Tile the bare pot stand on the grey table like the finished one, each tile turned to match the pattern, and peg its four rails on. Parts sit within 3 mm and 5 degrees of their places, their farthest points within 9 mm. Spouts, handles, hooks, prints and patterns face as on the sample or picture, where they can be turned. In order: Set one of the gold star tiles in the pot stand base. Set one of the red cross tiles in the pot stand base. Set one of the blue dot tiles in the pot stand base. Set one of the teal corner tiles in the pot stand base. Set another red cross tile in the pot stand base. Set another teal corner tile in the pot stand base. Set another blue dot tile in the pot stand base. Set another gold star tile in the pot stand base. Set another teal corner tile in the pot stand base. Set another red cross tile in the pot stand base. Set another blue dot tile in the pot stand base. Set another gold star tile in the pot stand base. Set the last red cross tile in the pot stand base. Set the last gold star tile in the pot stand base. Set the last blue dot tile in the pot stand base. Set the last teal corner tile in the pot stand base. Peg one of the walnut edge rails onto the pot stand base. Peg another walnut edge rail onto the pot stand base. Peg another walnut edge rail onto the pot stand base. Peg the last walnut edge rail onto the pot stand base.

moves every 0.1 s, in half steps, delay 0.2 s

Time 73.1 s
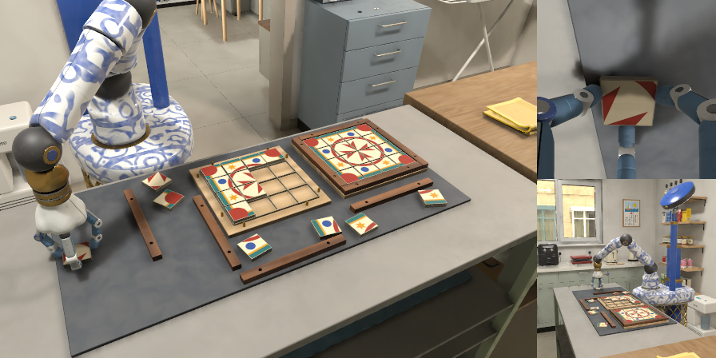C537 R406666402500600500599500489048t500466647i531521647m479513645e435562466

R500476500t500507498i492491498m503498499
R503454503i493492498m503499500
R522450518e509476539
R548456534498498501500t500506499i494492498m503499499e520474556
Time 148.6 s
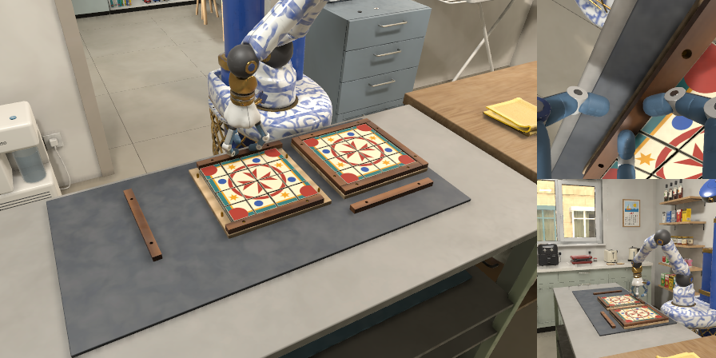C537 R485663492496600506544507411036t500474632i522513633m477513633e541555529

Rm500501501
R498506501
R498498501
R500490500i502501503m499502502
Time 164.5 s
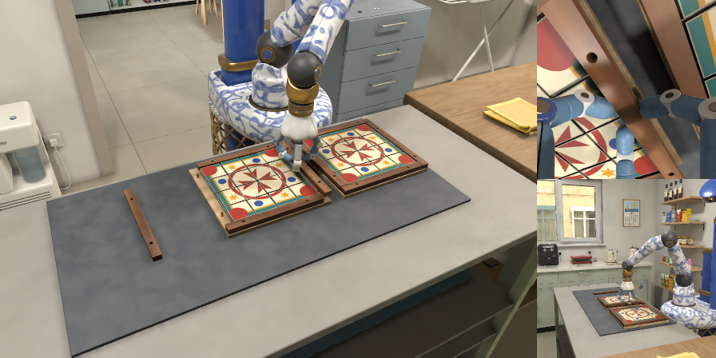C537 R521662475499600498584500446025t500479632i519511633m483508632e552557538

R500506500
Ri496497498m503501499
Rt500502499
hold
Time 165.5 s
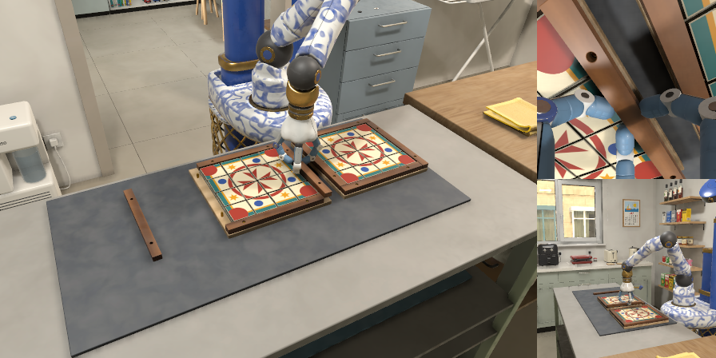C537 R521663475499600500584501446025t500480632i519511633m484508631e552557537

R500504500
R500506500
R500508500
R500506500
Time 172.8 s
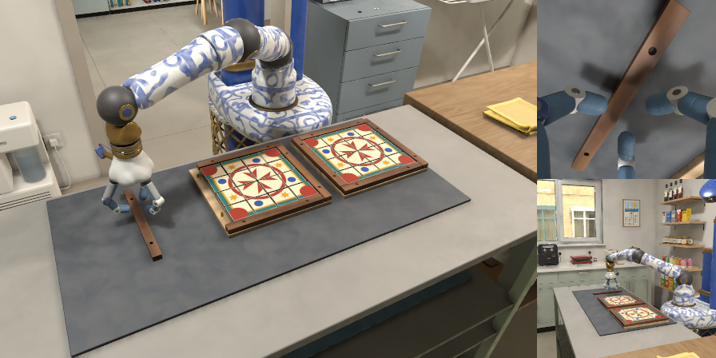C537 R432662433500600500589500546040t500472633i524514633m475514633e485589493

R500522500t500504500i497499500m503498500
R501512502t500510500i492496500m508496500
R502508499t500507500i494497500m506497500
Rt500502499i497498498m503498498
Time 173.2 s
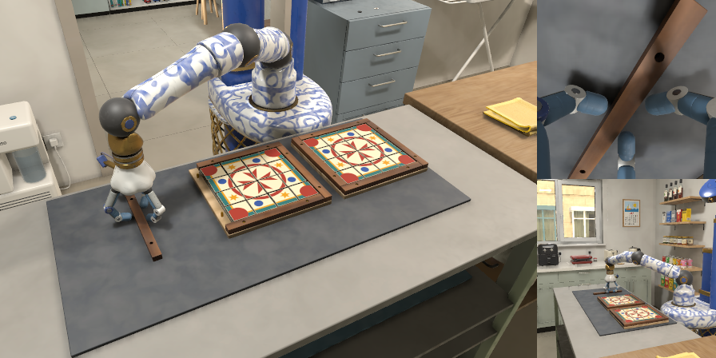C537 R431668432500600500589500546037t500474633i523513633m477513633e485592492

Rt500502497i496497496m504497496
Ri497497497m503497497
Rt500504498m503497498
Rm502497499
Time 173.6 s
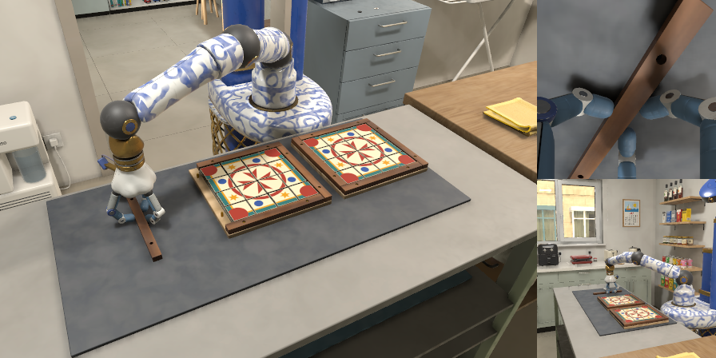C537 R432669432500600500589500546026t500478632i517511631m482511631e485592492

Ri498497499
hold
hold
R500492500
R500482500i499497500m501497500
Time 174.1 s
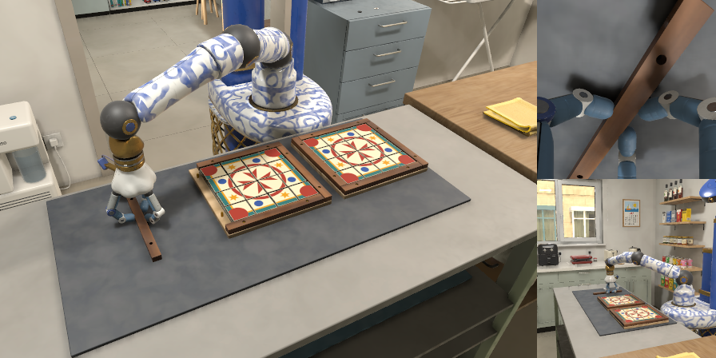C537 R432669432500600500589500546025t500478632i517511631m483511631e485592492

R501464502
R504452505t500503499
R527448517i500497499m500497499
R554452531499500498500e563432518
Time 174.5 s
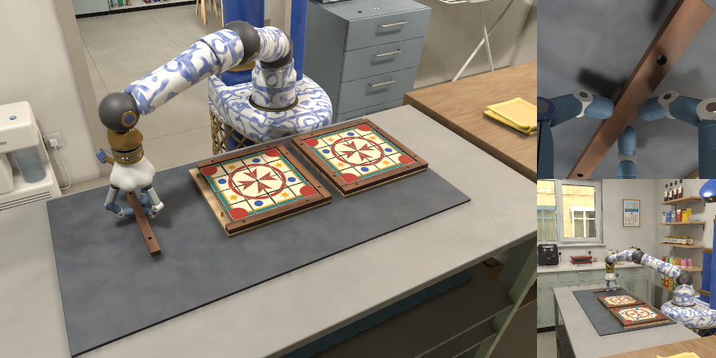C537 R432662433500600500589500546025t500478632i517510632m483510632e485589493

R583470549e591420530
R601492562499502498500e589408549
R611506570499504498500e568406568
R609514569499502498500e555420568
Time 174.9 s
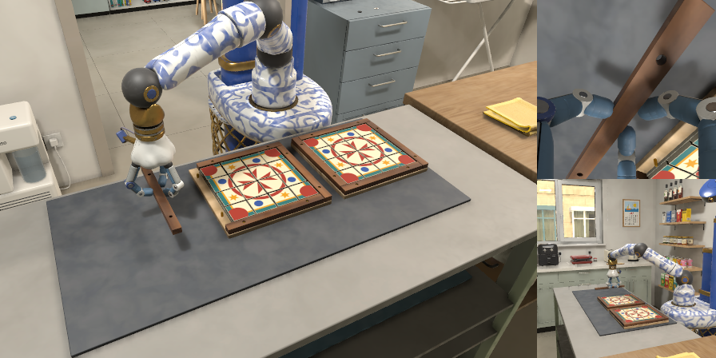C537 R451656444501600498589501545025t500478632i517510632m483510632e502571500

R584516550
R552514530502500499500
R523510515
hold
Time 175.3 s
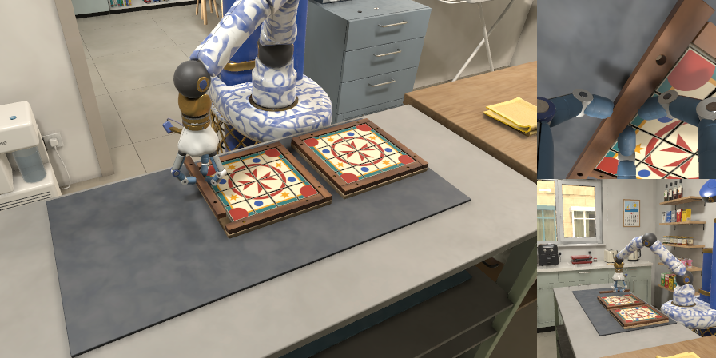C537 R467659454501600497589500545025t500478632i517510632m483510632e511559511

R501500502
hold
R500500500
R500506500502500499500
R502510499503500497500
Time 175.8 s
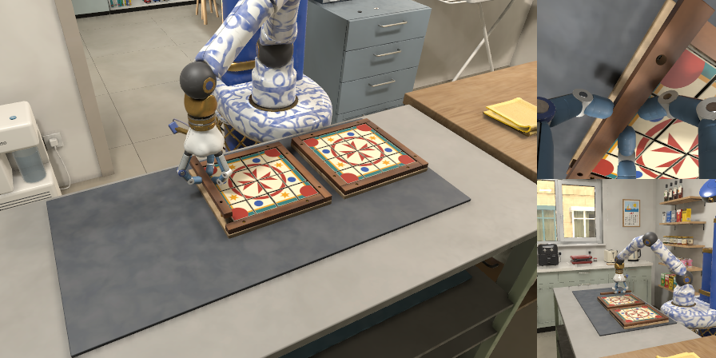C537 R467659454501600497589500545025t500478632i517510632m483510632e511558512

R500510497
R499508498
R500508500
R500510500
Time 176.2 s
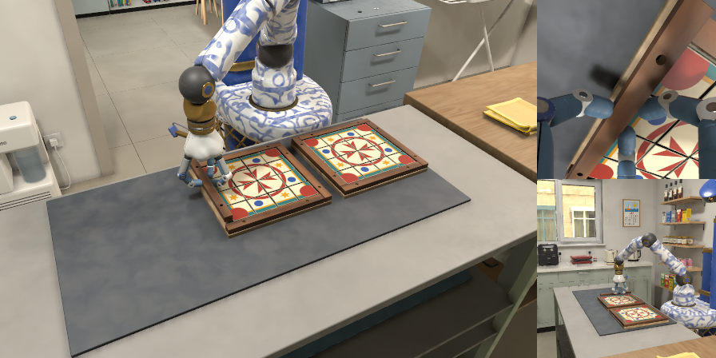C537 R467662454503600499589498545025t500478632i517510632m483510632e511560510

R500510500
R498510501
hold
hold
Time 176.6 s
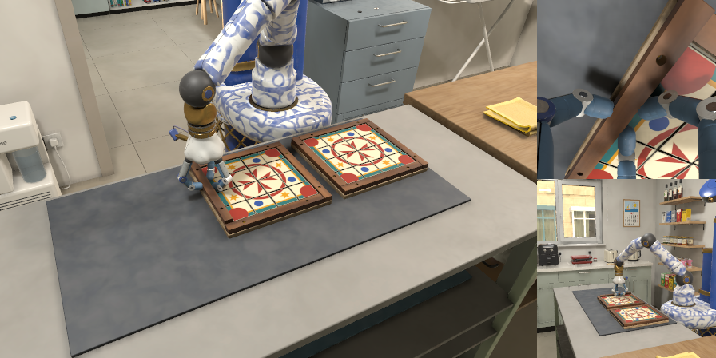C537 R467664454502600499589498545025t500478632i517510632m483510632e510561509

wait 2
Rt500502499i500499500m500499500
Rt500500499i499500500m501500500
Rt500499500i501500500m499500500
Rt500498500i502501500m498501500
Rt500498500i503501500m497501500
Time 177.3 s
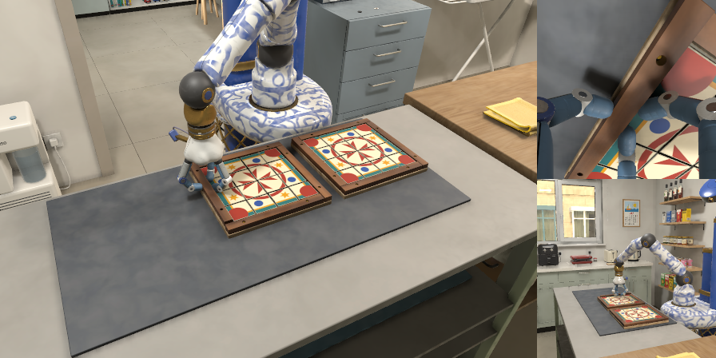C537 R467664454502600499589498545026t500477632i517511632m483511632e510561509

Rt500497500i504501500m497501500
Rt500498500i503501500
hold
hold
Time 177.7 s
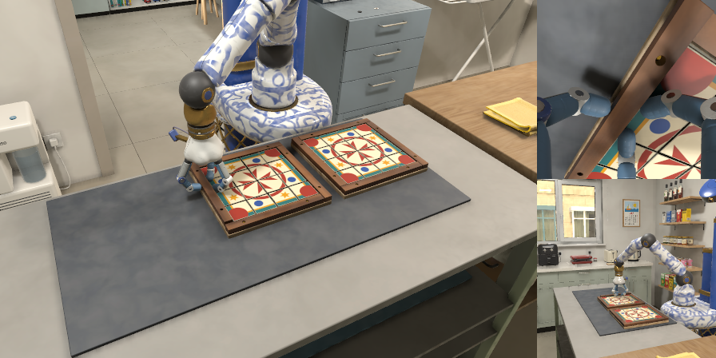C537 R467664454502600499589498545033t500474632i520512632m479512632e510561509

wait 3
R500498500
R501496502
R501488502i501501500m499501500
R500478500
R495478491501500504500i501501501m499501500
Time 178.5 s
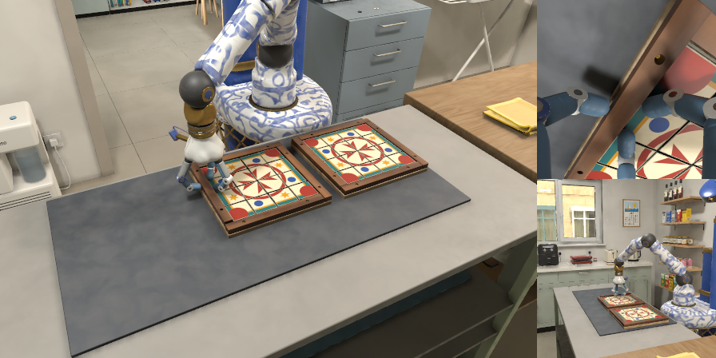C537 R467663454502600499589498545034t500474632i521512632m479512632e511560510

R488488479499500511500i501500501
R487498474497500513500
R489500480498500510500
R492500491498500507500
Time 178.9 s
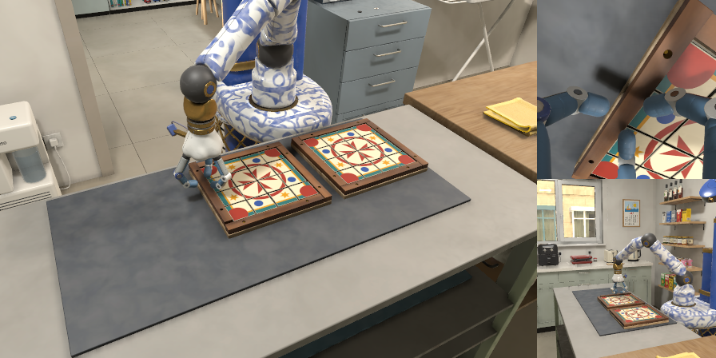C537 R465660450496600498589505545036t500474632i522513633m478513632e512561509

hold
hold
hold
R500506500
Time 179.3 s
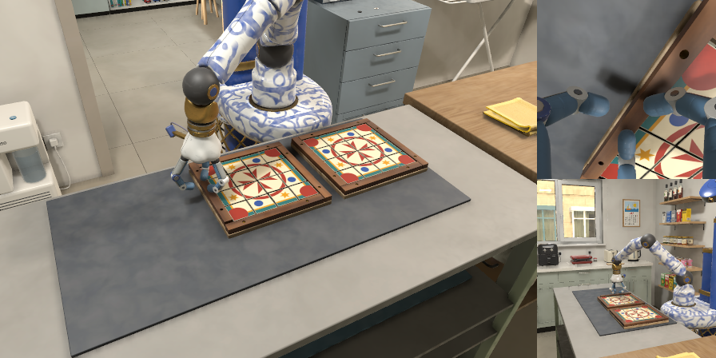C537 R464660449493600497589507545036t500474632i522513633m478513632e513561509

R500512500499500498500
R500514500
R501514502
R501516502
R500516500e505510491
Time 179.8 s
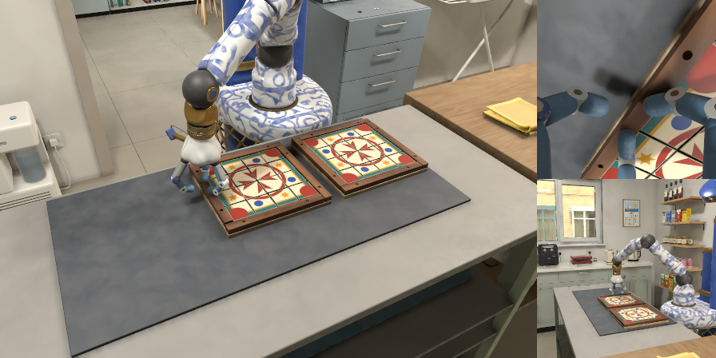C537 R464662449494600496589507545036t500474632i522513633m478513632e512562508

Rm499500501
hold
R499504498
R499496498i501501503m498501503
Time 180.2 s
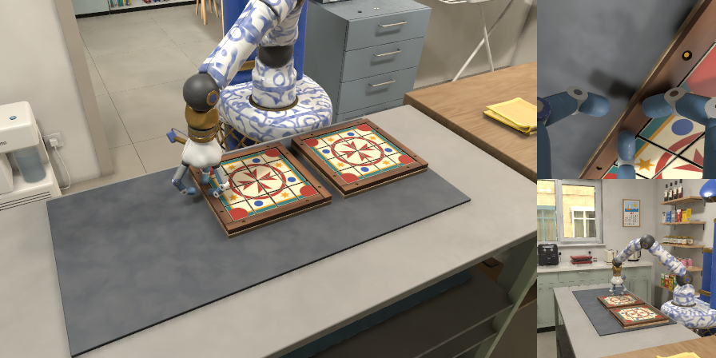C537 R464664449494600497589507545035t500474632i522512631m478512631e513563507

R499486498i501502503
R500478500
R501482502i499500500
Ri500499499m501500499
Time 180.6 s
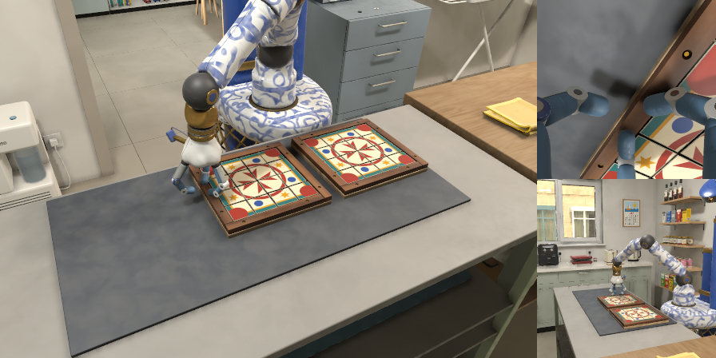C537 R464661449494600496589507545037t500474632i523514634m477513634e513562508

hold
hold
R500480500t500495501i505503500m495503500
R500462503t500491505i509506506m490505506
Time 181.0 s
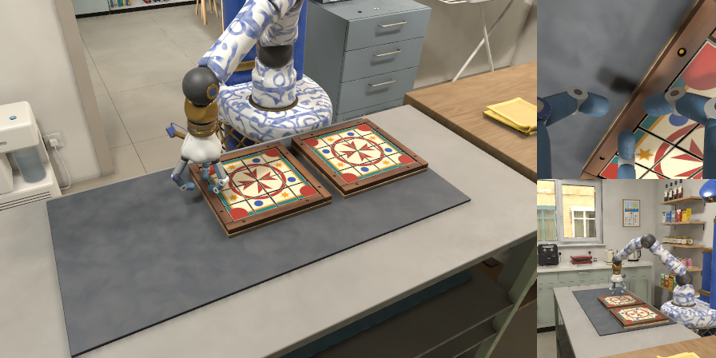C537 R464660449494600496589507545036t500474632i523513633m478513633e513561509

R502456522502500499500t500487510i510506510m490506510
R504456543t500484512i514508512m488507511
R506446565502500496500t500488508i511506508m489507508
R510434582503500495500t500493504
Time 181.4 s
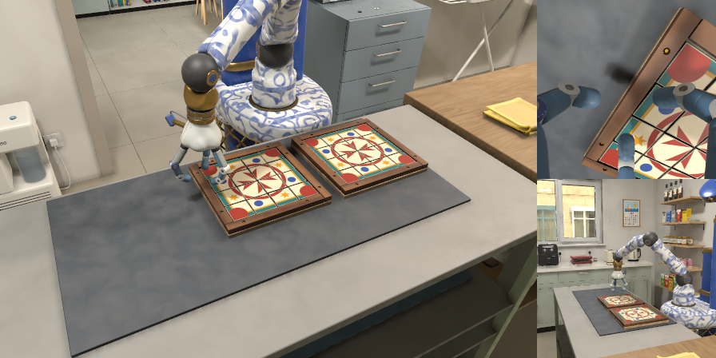C537 R465650456495600497589506545070t500457644i537522644m464521644e513556515

R509428591505500493500t500497501m496502502e498448589
R509430588505500493500t500499500e493454590
R507450566t500498500
R505470542505500496500t500499500
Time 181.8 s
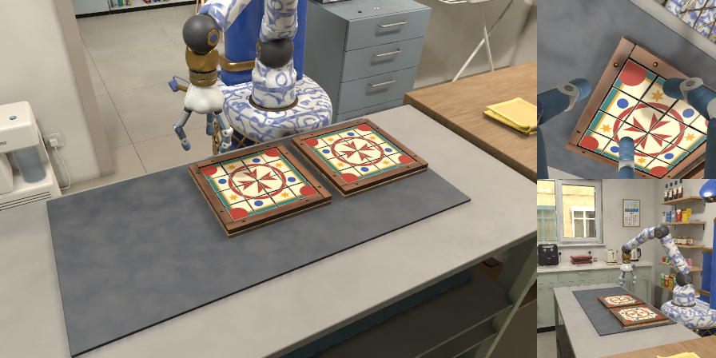C537 R467635475499600498589502545080t500452646i542524647m458524647e512544535

R502486519
hold
hold
hold
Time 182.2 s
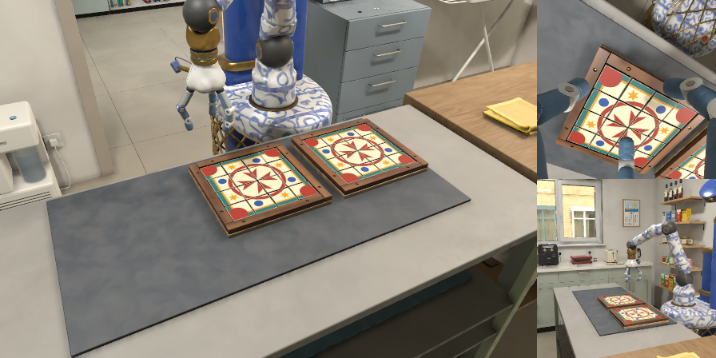C537 R467632478500600500589500545081t500452647i542524647m458524647e511541541

hold
hold
hold
hold
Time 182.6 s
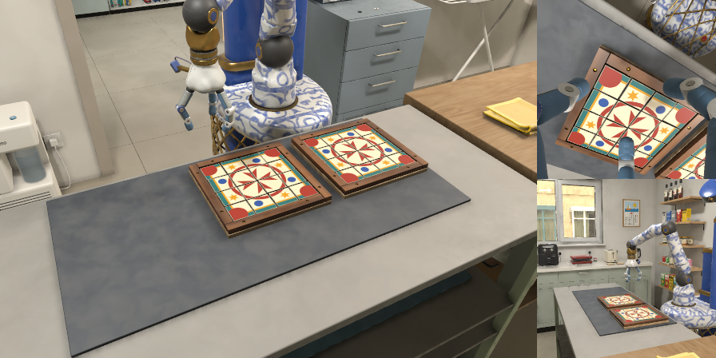C537 R467632478500600500589500545081t500452647i542524647m458524647e511542541

hold
hold
hold
hold
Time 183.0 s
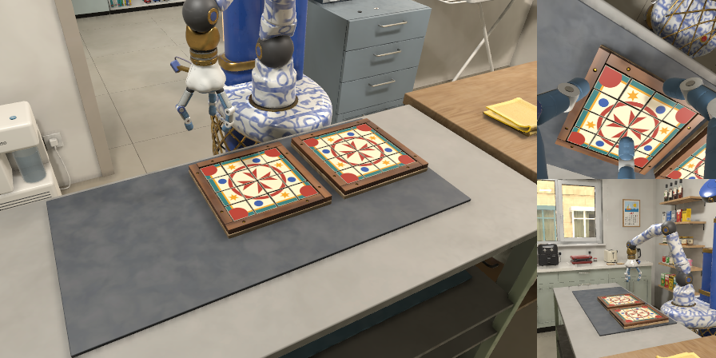C537 R467632478500600500589500545081t500452647i542524647m458524647e511542541

done
